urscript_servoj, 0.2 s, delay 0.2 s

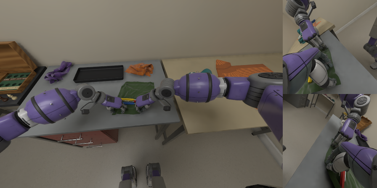R joints 87 43 -99 108 76 -36 -20, 386 -36 826, 0 0 -100, 13 99 0, 0, tips 15 48 123, 23 60 125, 6 55 124, -10 43 56. L joints 63 50 -68 103 86 -54 -51, 396 114 815, 0 0 -100, -2 100 0, 35, tips 15 -22 125, 24 -71 125, 6 -72 125, -10 -40 66. Torso joints 465. Base. Head -5 55. Camera 142 -6 1342, 57 -5 -82, -9 -100 0
servoj([1.5177, 0.7576, -1.7330, 1.8890, 1.3194, -0.6299, -0.3431]) # right
rq_move(255) # right
set_thumb([0.015, 0.048, 0.123]) # right
set_index([0.023, 0.060, 0.125]) # right
set_middle([0.006, 0.055, 0.124]) # right
set_ring([-0.010, 0.043, 0.056]) # right
servoj([1.1033, 0.8781, -1.1820, 1.7943, 1.4973, -0.9369, -0.8948]) # left
rq_move(162) # left
set_thumb([0.015, -0.022, 0.125]) # left
set_index([0.024, -0.071, 0.125]) # left
set_middle([0.006, -0.072, 0.125]) # left
set_ring([-0.010, -0.040, 0.066]) # left
set_torso([0.465])
set_base([0.000, 0.000, 0.0000])
set_head([-0.0859, 0.9582])

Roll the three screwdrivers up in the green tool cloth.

servoj([1.5190, 0.7576, -1.7323, 1.8886, 1.3216, -0.6306, -0.3446]) # right
rq_move(254) # right
set_thumb([0.018, 0.069, 0.112]) # right
set_index([0.021, 0.049, 0.121]) # right
set_middle([0.005, 0.046, 0.119]) # right
set_ring([-0.010, 0.042, 0.056]) # right
servoj([1.0978, 0.8761, -1.1830, 1.7858, 1.5019, -0.9319, -0.9070]) # left
rq_move(194) # left
set_thumb([0.015, -0.028, 0.124]) # left
set_index([0.024, -0.066, 0.125]) # left
set_middle([0.006, -0.064, 0.125]) # left
